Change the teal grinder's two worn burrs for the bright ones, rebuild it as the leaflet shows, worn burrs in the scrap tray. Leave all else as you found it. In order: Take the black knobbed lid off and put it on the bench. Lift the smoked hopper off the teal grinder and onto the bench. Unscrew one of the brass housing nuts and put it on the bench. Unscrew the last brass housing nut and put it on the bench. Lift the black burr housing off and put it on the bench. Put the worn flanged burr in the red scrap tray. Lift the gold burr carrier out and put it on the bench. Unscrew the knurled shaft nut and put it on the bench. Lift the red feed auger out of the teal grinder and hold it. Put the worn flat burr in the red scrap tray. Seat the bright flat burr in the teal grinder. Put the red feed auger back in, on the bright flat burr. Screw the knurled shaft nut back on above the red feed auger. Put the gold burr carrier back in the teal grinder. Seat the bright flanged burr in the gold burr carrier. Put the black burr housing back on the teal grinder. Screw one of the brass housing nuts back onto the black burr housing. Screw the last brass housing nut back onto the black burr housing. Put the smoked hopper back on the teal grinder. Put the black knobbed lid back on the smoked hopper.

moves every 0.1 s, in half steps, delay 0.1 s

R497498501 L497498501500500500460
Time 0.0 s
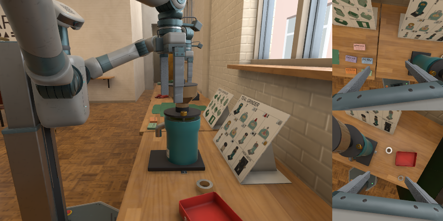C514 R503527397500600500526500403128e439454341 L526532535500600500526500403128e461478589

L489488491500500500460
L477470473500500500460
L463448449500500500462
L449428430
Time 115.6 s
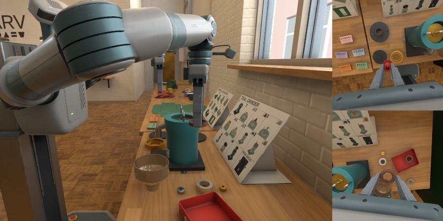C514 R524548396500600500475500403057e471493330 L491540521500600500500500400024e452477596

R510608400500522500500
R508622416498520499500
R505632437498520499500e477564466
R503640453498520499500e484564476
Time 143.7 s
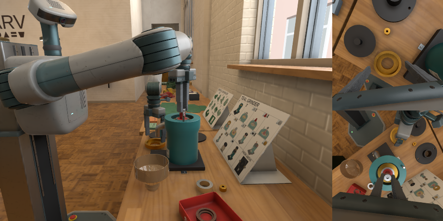C514 R516553458500600500575500566026e493493377 L483602503500600500565500424126e476499579

R498500499501656498500e495478502
R498500499501656498500
R498500499501656498500e492470503
R500500500501656498500
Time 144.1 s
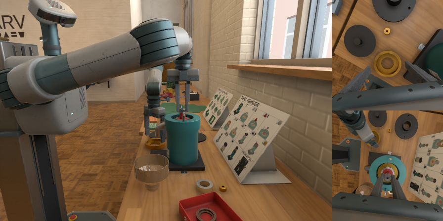C514 R516553458500600500599500490026e492489377 L483601503500600500565500424126e476499579

R500500500501656498500
R500500500501654498500e491468507
R500500500501654498500
R500500500501654498500e488462508
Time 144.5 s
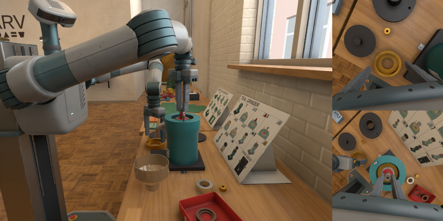C514 R516553458500600500559500419026e491484377 L483601503500600500565500424126e476499579

R501500498501656498500
R501500498500656500500
R501500498500656500500e486462512
R501500498498656499500
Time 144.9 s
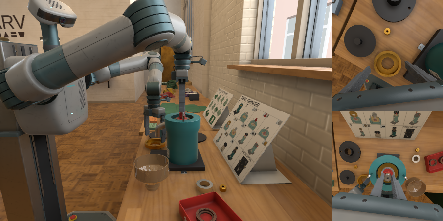C514 R516553459500600500481500402026e489478378 L483601503500600500565500424126e476499579

R501500498498656499500
R502500496498656499500e482456516
R500500496498640499500
R500500496499562497500
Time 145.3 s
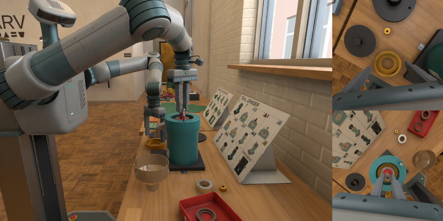C514 R516553459499600500414500449026e486472380 L483601503500600500565500424126e476499579

R500500496498472499510
R500500496500400500508e514532493
R499500497500364500500
R498498499500352500500
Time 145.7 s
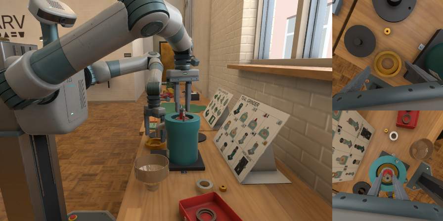C514 R516553459500600500409500458036e486471380 L483602503500600500565500424126e476499579

R496498498500346500500
R496498498500346500500e518544493
R498498499500346500500
R498498499500346500500
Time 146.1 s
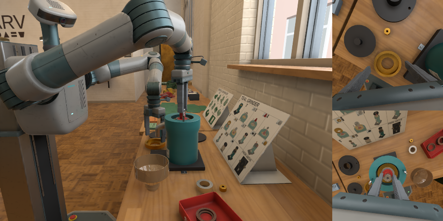C514 R516553459500600500468500405034e489478378 L483601503500600500565500424126e476499579

R498498499500344500500e513538499
R498500499500344500500
R499500497500344500500
R496498498500346500500e511534500
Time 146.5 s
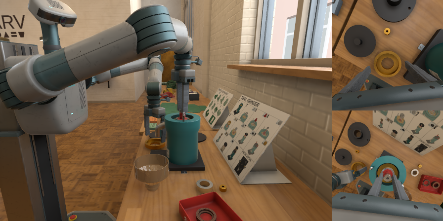C514 R516553459500600500548500412034e491483377 L483602503500600500565500424126e476499579

R497498497500346500500
R497498497500346500500
R498498499500344500500e510534502
R498500499500344500500
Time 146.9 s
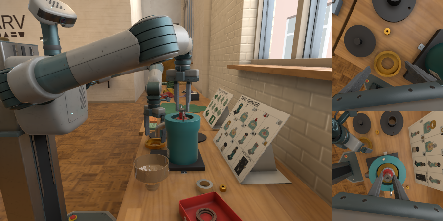C514 R516553459500600500597500476034e492489377 L483601503500600500565500424126e476499579

R498498499500344500500e507526503
R496500498500346500500
R498498499501346498500
R498498499501346498500e506524502
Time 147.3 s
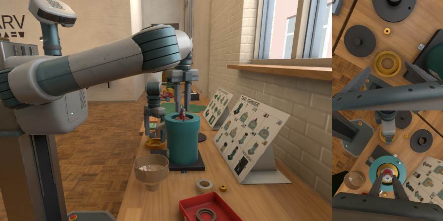C514 R516553459499600500583501556034e493493377 L483602503500600500565500424126e476499579

R498498499500346500500
R499498497500344500500
R499498497500344500500
R497500497500344500500e505520504
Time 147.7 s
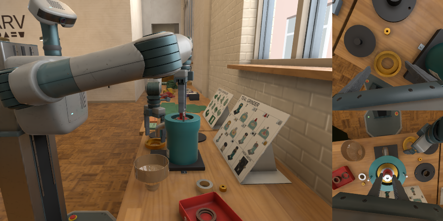C514 R516553459500600500515500599034e494497377 L483602503500600500565500424126e476499579

R496498498500346500500
R496498498500346500500
R498498499500352500500
R498498499500390500500
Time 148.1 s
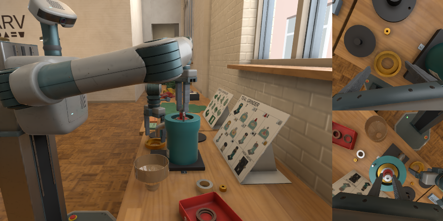C514 R516553458500600500437500578034e495500377 L483602503500600500565500424126e476499579

hold
hold
hold
hold
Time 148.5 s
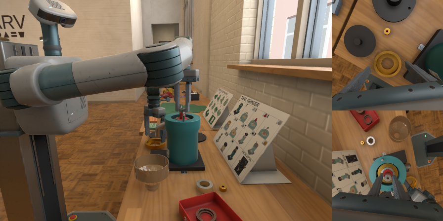C514 R516553458500600500408500540034e495502378 L483602503500600500565500424126e476499579

hold
R498500499500546500483e499492502
R498500499500592500500
R498498499501630498500
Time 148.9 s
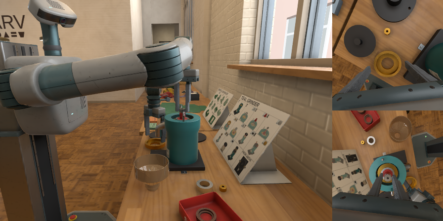C514 R516553459500600500410500543034e495502378 L483602503500600500565500424126e476499579

R499498497501646498500e496480498
R499498497501652498500
R498498499500654500500
R498498499500656500500
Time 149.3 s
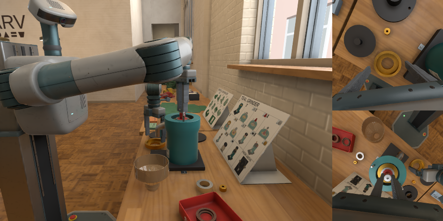C514 R516553459500600500461500592025e495499377 L483602503500600500565500424126e476499579

R498498499500656500500e496478500
R498498499501656498500
R498498499501656498500
R498498499501654498500e496478500
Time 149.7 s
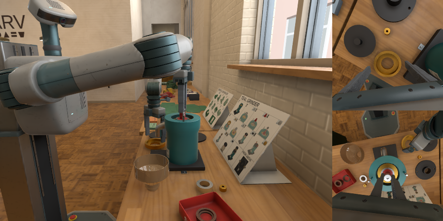C514 R516553458500600500542500591025e494496377 L483601503500600500565500424126e476499579

R498498499500654500500
R499498497500654500500e494474499
R499498497500656500490
R499498497500656500500
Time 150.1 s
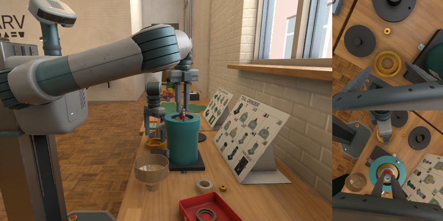C514 R516553459500600500595500531024e493492377 L483601503500600500565500424126e476499579

R499498497500656500500e492470503
R499498497500656500500
R499498497500656500500
R499498497500656500500e491470505
